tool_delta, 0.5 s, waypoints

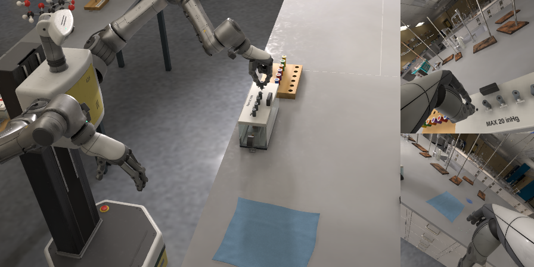R -290 880 973, 0 100 0, 96 0 -29, 104, tips 9 -10 133, 25 112 135, 7 113 135, -11 113 131. L 131 1016 1588, 0 100 0, -100 0 1, 0, tips 17 -39 134, 18 -62 135, 7 -49 66, -11 -47 59. Base. Camera 1184, -6 61 79, 100 9 0

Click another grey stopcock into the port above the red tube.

R500500500 L501500500500500500499t501484495i502516494m500500501r500501501 B500500500
